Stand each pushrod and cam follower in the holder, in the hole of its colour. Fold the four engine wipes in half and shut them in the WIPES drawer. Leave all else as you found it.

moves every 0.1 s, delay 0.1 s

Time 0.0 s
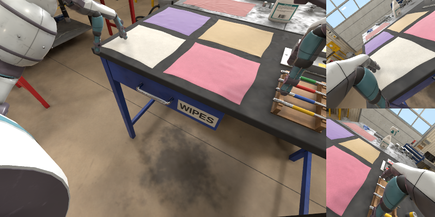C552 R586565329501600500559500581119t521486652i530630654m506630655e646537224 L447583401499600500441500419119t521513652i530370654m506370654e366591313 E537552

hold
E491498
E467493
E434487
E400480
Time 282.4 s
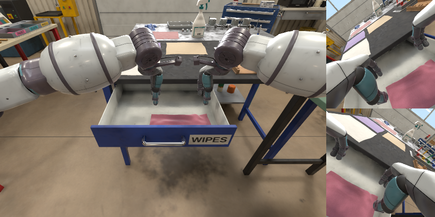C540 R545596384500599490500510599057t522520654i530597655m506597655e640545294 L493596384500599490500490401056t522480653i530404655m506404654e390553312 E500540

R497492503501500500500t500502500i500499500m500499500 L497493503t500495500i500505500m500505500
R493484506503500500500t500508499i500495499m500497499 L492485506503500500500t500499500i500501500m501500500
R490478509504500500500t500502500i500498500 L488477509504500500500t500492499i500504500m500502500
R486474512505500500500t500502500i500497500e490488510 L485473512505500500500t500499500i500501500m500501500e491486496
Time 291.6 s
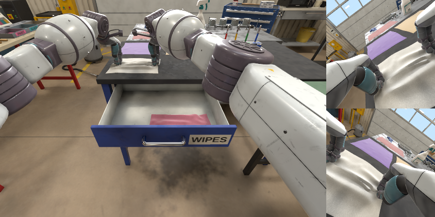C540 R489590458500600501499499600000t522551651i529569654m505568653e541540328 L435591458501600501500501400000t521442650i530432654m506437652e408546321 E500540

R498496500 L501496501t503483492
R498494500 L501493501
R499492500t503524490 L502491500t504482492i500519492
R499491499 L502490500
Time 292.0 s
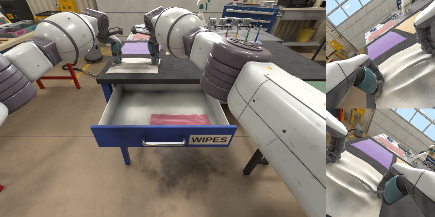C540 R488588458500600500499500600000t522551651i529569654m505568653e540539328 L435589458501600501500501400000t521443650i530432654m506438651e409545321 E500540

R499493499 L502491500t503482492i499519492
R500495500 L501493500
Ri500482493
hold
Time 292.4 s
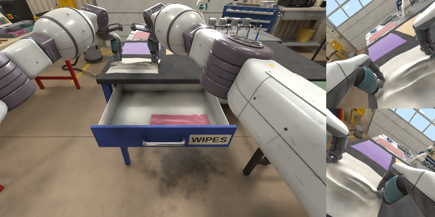C540 R488585457500600500499500600000t522551652i529569654m505568653e540537328 L436585458501600501500501400000t522442650i531432654m506438651e409544321 E500540

Rm501493497
R500500500 L500500500
L500499500t502485493i498516493m500501499
L499497501t501501499i499503498m500492502
L499496501t499522502i501488500m499480503
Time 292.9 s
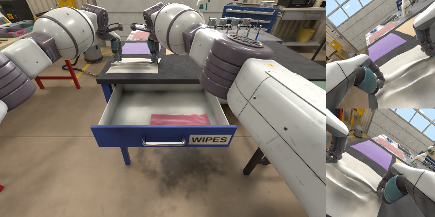C540 R488585457500600500499500600000t522554651i529566653m506567652e540537328 L436585458501600501500501400000t522442650i531432654m506438651e409544321 E500540

Rt503521491 L499497501t499525503i500483501
L499498501t499526503i501485501m500484502
L499499501i499489501m500491501
Lt500506500
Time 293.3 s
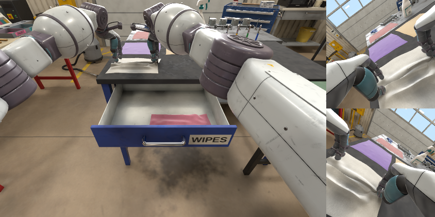C540 R488585457500600500499500600000t522554651i529566654m506567653e540537328 L436584459501600501500501400027t521465652i531418655m505419654e410543322 E500540

L499500500
Ri500484493 L499501500
L500502500t500500501
L500505500t501499501i499501500m501500500
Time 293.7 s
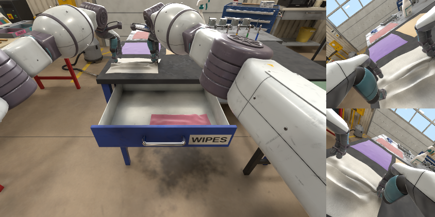C540 R488585457500600500499500600000t522554651i530566654m506567653e540537328 L435584459501600501500501400037t521471652i530413655m505414655e410543322 E500540

L500508500
L500510500i500501499
Rm500494497 L500510500
L500509500
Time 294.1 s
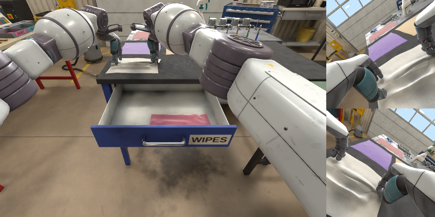C540 R488585457500600500499500600000t522554651i531566654m506567653e540537328 L435587459501600501500501400036t522470653i530414655m506414655e410544321 E500540

L500507500
Rt503521491 L500505500
hold
L500501500
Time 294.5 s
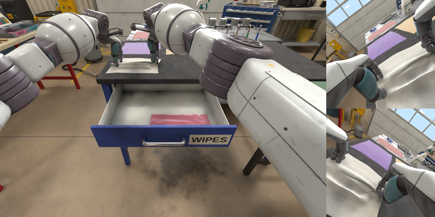C540 R488585457500600500499500600000t522555651i531566654m505566652e540537328 L435590459501600501500501400036t522470653i530414654m506414655e410546321 E500540

L500501500
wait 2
Lt500497500i500502500m500504499
Lt500495500i500504500m500506499
Lm500506500
L500501501t500495500i500504500m500505500
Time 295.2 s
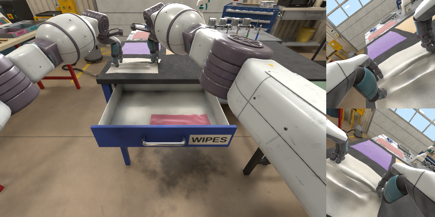C540 R488585457500600500499500600000t522555651i531566654m505566653e540537328 L435590459501600501500501400033t522469653i530416654m506416654e410546321 E500540

Rm501494498 L500501501t500496500i500504500m500504500
Lt500496500i500504500m500505500
Lt500494500i500504500m500505500
Rt502522490m501494497 Lt500494499i500504500m500505500
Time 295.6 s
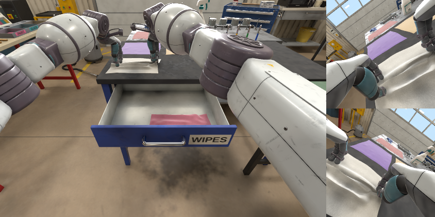C540 R488585457500600500499500600000t522555651i531566654m506566653e539537328 L435590459501600501500501400023t522464654i530421654m506422654e410546321 E500540

Lt500494499i500504500m500505500
Lt500494500i500504500m500505500
L500501500i500504500m500505500
Lt499496500i500504500m500506500
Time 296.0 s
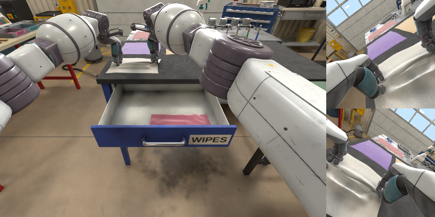C540 R488585457500600500499500600000t523555651i531566654m507566653e540537328 L435590459501600501500501400011t522458653i530426654m506428655e410546321 E500540

Lt500494499i500505500m500506499
Lt500494499i500505500m500502499
Lt500494500i500506500
Lt500499499i500507499
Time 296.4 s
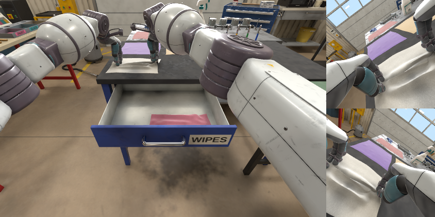C540 R488585457500600500499500600000t523555651i531566654m507566653e539537328 L435590459501600501500501400006t521456654i530429655m506430655e410546321 E500540

Lt500499499i500508499
hold
L500501500t501487497i499508497m500504499
Lt502476493i499512494m500507497
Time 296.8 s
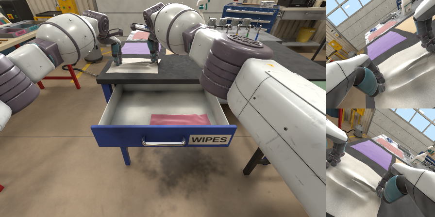C540 R488585457500600500499500600000t523555651i531566654m507566653e539537328 L435590459501600501500501400003t521456653i530435655m506430655e410546321 E500540

Lt504468487i499516491m500510495
Lt503473489i499515493
hold
hold
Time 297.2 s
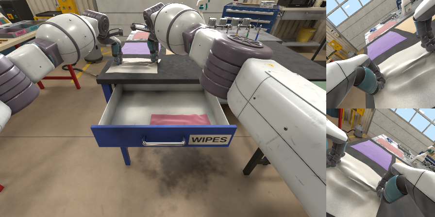C540 R488585457500600500499500600000t523555651i531566654m507566653e539537328 L435590459501600501500501400000t521447652i531437654m505433654e410546321 E500540

hold
Li498517492m501508496
hold
L499502501
hold
L500501500
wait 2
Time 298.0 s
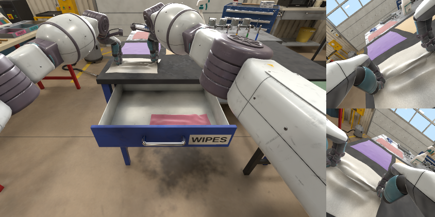C540 R488585457500600500499500600000t523555651i531566654m507566653e539537328 L435590459501600501500501400000t521447652i531437654m505433654e410546321 E500540

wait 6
L500500501
L500498501
L500496500
R500499500 L501493500
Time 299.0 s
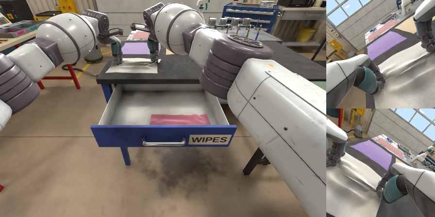C540 R488585457500600500499500600000t523555651i531566654m507566653e540537328 L435590459501600501500501400000t521447652i531437654m505433654e410546321 E500540

L502491500
R500498500 L502490500
R500497500 L501491499500500501500t504476489
R499496500 L501491499
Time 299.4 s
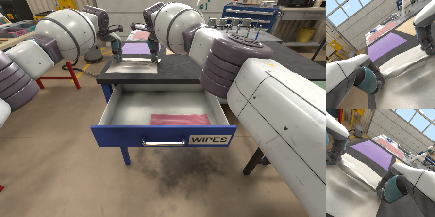C540 R488584457500600500499500600000t523555651i531566654m507566653e539537328 L436586459500600501500501400000t521447652i531437654m505433654e410544322 E500540

R499493500 L500490499
R500491500 L500489499
R500490500 L500489499
R500491500 L500490500
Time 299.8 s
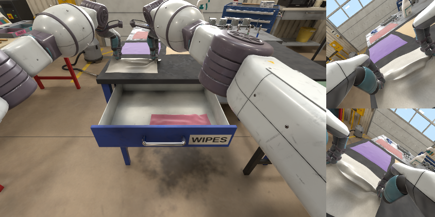C540 R488581457500600500499500600000t523555651i531566654m507566653e539535328 L436582458500600501500501400000t521447652i531437654m505433654e410543322 E500540

R500493500 L500493500
R500496500 L500496500
hold
hold
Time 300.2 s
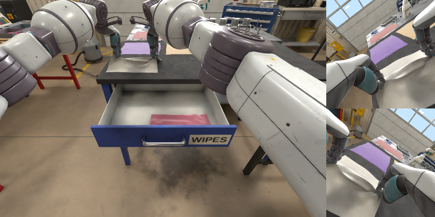C540 R488579457500600500499500600000t523555651i531566654m507566653e538534327 L436579458500600501500501400000t521447652i531437654m505433654e410541322 E500540

hold
R500498500 L500498499
R500495499501500500500 L500495499
R500489498502500500500 L500489498501500500500
R501484497502501500500 L501483497502500500500
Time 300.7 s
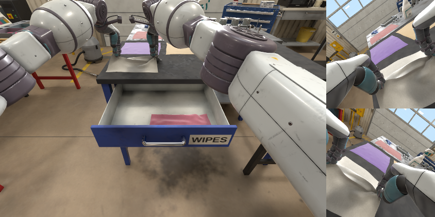C540 R488577457500600501499499600000t523555651i531566654m507566653e539534328 L436577458500600501500501400000t521447652i531437654m505433654e410541322 E500540

R501479496502501500500 L501479496503500500500
R500477496503500500500 L501478495503500500500e489490497
R501477496 L500478495502500500500
R502478495502500500500 L501477494503500499500
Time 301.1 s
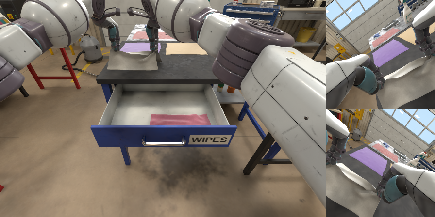C540 R488568456500600506500494600000t523555651i531566654m507566653e546531328 L436568457499600505500505400000t521447652i531437654m505433654e406538320 E500540

R502480493503500501500 L503479492503500499500
R504482490503500500500e528492499 L502482490503500500500
R505484487503500500500 L505485486503500500500
R507486483503500500500 L506487482503500500500
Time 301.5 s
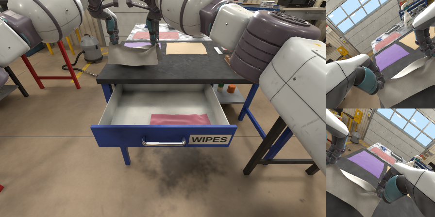C540 R489559452500599510500490599000t523555651i531566654m507566653e555527328 L437559453500599510500510401000t521446652i531437654m505433654e400535317 E500540

R508489480503500500500 L508489479503500500500
R509492478504499500500 L509492477503500500500e477500487
R510494477504499500500 L509495476504501499500
R511496475503500501500 L510496475504501499500
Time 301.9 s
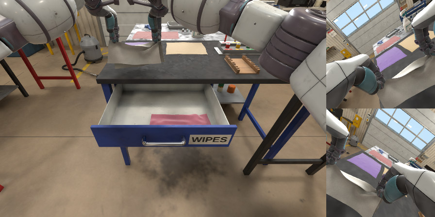C540 R493555444500599517500483599000t523555651i531566654m507566653e571526327 L441555444499599516501516401000t521446652i531437654m505433654e390536312 E500540

R511499474503500501500 L511499474503500499500
R512501474503500500500e533500492 L512500473504500500500
R513503473503500500500e531500492 L512501472504500500500
R512502472504500500500e532501490 L512502472503500500500
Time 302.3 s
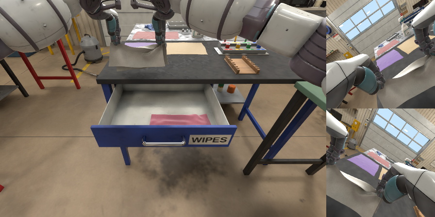C540 R498554433500597523500477597000t523555651i531566654m507566653e587528324 L446554432500597523500523403000t521446652i531437654m505433654e381539306 E500540

R512504473504500500500 L512504473503500500500
R512505475503500500500 L511505475504500499500
R510510477503500500500 L510509477504501499500
R509513480504500500500 L508513479504501500500e488507490
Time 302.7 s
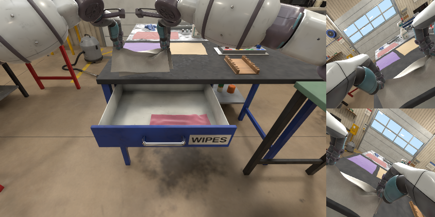C540 R503556421499595530500470595000t523555651i531566654m507566653e600529320 L451556421500595530501530405000t521446652i531437654m505433654e374542301 E500540

R507517484504500499500 L507516483504500500500e490508491
R505520487503500499500 L505519486504500500500e491511491
R503522489503500500500 L504523489503500500500e492512492
R502524491503500500500 L502525492503500500500
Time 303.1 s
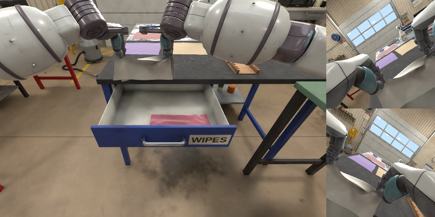C540 R506564414500593537500463593000t523555651i531566654m507566653e610535316 L454564414500593537500537407000t521446652i531437654m505433654e368548296 E500540

R502526494503500500500e506513497 L502526494503500500500
R502525497503500500500e505511497 L502525496503500500500
R501526498502500500500e503513498 L501525498
R501527499501500500500e502515499 L500526499501500500500
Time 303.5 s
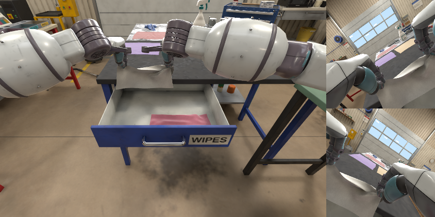C540 R507574412500591541500459591000t523555651i531566654m507566653e612540315 L455574412500591540500540409000t521446652i531437654m505433654e367553294 E500540

R500526499502500500500e501515499 L500526500502500500500
R500525499502500500500e500515499 L500526500502500500500
R500520500502500500500e500511499 L500521499502500499500
R500518500 L500517499
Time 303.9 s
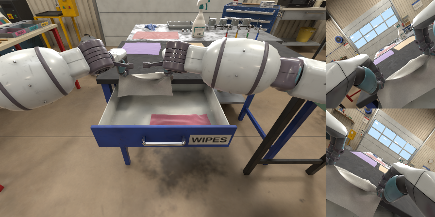C540 R507585412500590543500457590000t523555651i531566654m507566653e613546314 L455585412500590543500543410000t521446652i531437654m505433654e366558292 E500540

R500511500501500500500 L500511500501500500500
R500506500 L500506500
R501503500
L500500500
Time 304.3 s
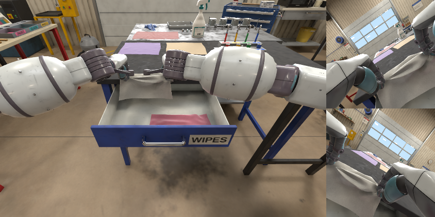C540 R507589412500590544500456590000t523555651i531566654m507566653e613549314 L455589412500590544500544410000t521446652i531437654m505433654e366561291 E500540

R500500500
hold
hold
hold
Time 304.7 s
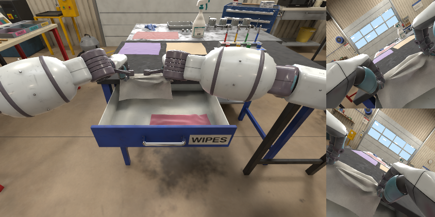C540 R507589412500590544500456590000t523555651i531566654m507566653e613550314 L455589412500590544500544410000t521446652i531437654m505433654e366561291 E500540

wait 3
R500499499 L500499499
R500496498499500500500 L500497498499500500500
R500492496498500500500 L500492496498500500500
R500489494497500500500 L500488494498500500500
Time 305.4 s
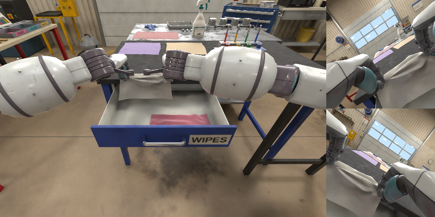C540 R507589412500590544500456590000t523555651i531566654m507566653e613549314 L455589411500590543500543410000t521446652i531437654m505433654e366561291 E500540

R500487492496500500500 L500487492497500500500
R499485490496500500500e502487500 L500487491496501500500
R499487488496500500500 L500488489495501500500
R500491487495500499500 L500491487495500500500e497488499
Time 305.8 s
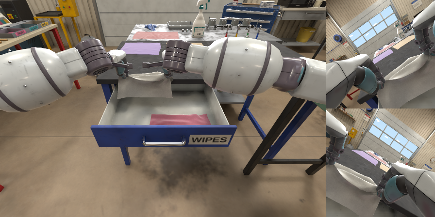C540 R506583408500592539500461592000t523555651i531566654m507566653e613545314 L455583408500592539500539408000t521446652i531437654m505433654e365558291 E500540

R500495486494500500500 L499495486495500501500
R500498485494500500500 L499498485494500501500
R500503486495500500500 L500504486494500500500
R499506490496500500500 L500507490496500500500
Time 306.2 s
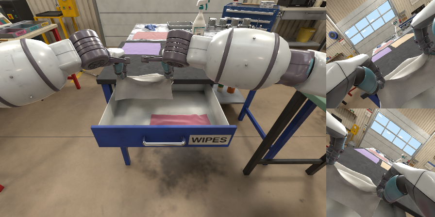C540 R507581402500595532500468595000t523555651i531566654m507566653e614543313 L455581402500595532500532405000t521446652i531437654m505433654e363554290 E500540

R500512494497500500500 L500511494497500500500
R500514497e500503500 L501514497
R500514499499500500500 L501514499499500500500
R500511500 L500512500
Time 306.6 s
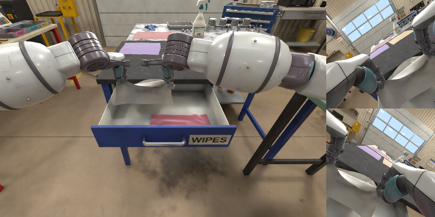C540 R507586398500596528500472596000t523555651i531566654m507566653e615544313 L455585398500596528500528404000t521446652i531437654m505433654e362555289 E500540

R500507500 L500507500
R500504500 L500504500
R500502500
hold
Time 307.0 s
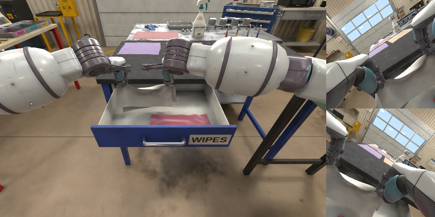C540 R507589398500596528500472596000t523555651i531566654m507566653e615546313 L455589398500596528500528404000t521446652i531437654m505433654e363557289 E500540

hold
hold
hold
hold
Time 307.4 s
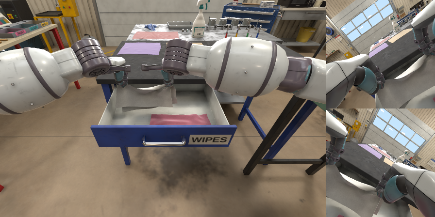C540 R507589398500596527500473596000t523555651i531566654m507566653e615546313 L455589398500596528500528404000t521446652i531437654m505433654e363557289 E500540

hold
hold
hold
hold
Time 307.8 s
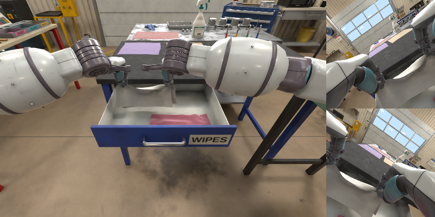C540 R507589398500596527500473596000t523555651i531566654m507566653e615546313 L455589398500596528500528404000t521446652i531437654m505433654e363557289 E500540

hold
hold
hold
hold
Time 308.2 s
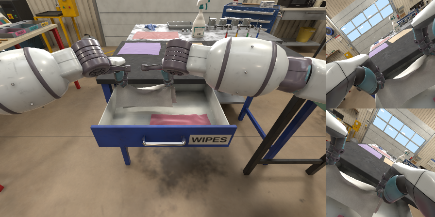C540 R507589398500596527500473596000t523555651i531566654m507566653e615546313 L455589398500596528500528404000t521446652i531437654m505433654e363557289 E500540

hold
hold
hold
hold
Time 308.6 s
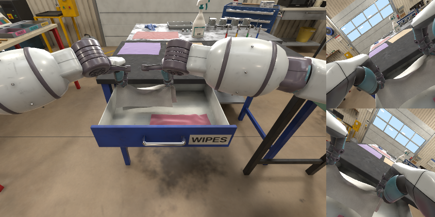C540 R507589398500596527500473596000t523555651i531566654m507566653e615546313 L455589398500596528500528404000t521446652i531437654m505433654e363557289 E500540

hold
hold
hold
hold
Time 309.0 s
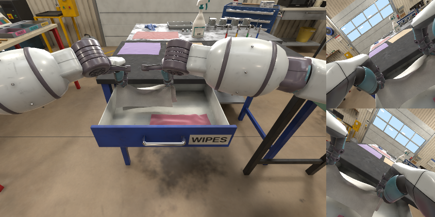C540 R507589398500596527500473596000t523555651i531566654m507566653e615546313 L455589398500596528500528404000t521446652i531437654m505433654e363557289 E500540

hold
hold
hold
hold
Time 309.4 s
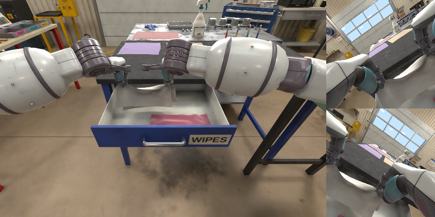C540 R507589398500596527500473596000t523555651i531566654m507566653e615546313 L455589398500596528500528404000t521446652i531437654m505433654e363557289 E500540

hold
hold
hold
hold
